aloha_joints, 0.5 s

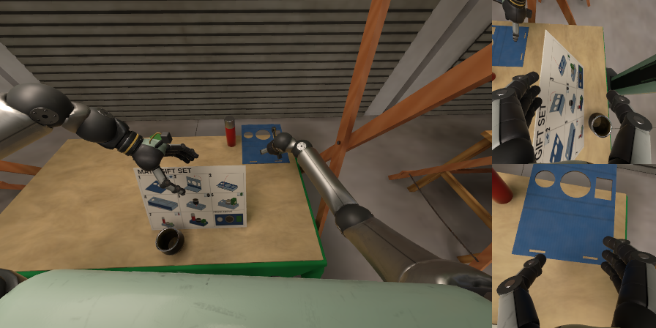R joints 35 13 -31 74 -32 -62 136, 732 -117 109, 57 5 -82, 25 -96 11, 89, tips 0 -55 145, 23 52 147, 0 52 147, -23 52 147. L joints 73 77 -63 128 -68 25 150, 414 201 341, 2 -62 -79, -100 -2 0, 106, tips 0 62 145, 23 -61 146, 0 -61 147, -23 -61 147. Torso joints 804. Base. Head 2 52. Camera 131 5 759, 61 2 -79, 3 -100 0
[1.283, 1.336, -1.103, 2.236, -1.192, 0.438, 2.617, 0.84, 0.000, 0.062, 0.145, 0.023, -0.061, 0.146, 0.000, -0.061, 0.147, -0.023, -0.061, 0.147, 0.618, 0.235, -0.549, 1.293, -0.559, -1.084, 2.369, 0.71, 0.000, -0.055, 0.145, 0.023, 0.052, 0.147, 0.000, 0.052, 0.147, -0.023, 0.052, 0.147, 0.804, 0.000, 0.000, 0.000, 0.033, 0.908]

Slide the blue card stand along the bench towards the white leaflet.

[1.283, 1.337, -1.102, 2.238, -1.192, 0.438, 2.618, 0.84, 0.000, 0.063, 0.145, 0.023, -0.061, 0.146, 0.000, -0.062, 0.147, -0.023, -0.061, 0.147, 0.617, 0.236, -0.548, 1.295, -0.559, -1.084, 2.370, 0.71, 0.000, -0.055, 0.145, 0.023, 0.053, 0.147, 0.000, 0.053, 0.147, -0.023, 0.053, 0.147, 0.804, 0.021, 0.007, 0.000, 0.033, 0.908]
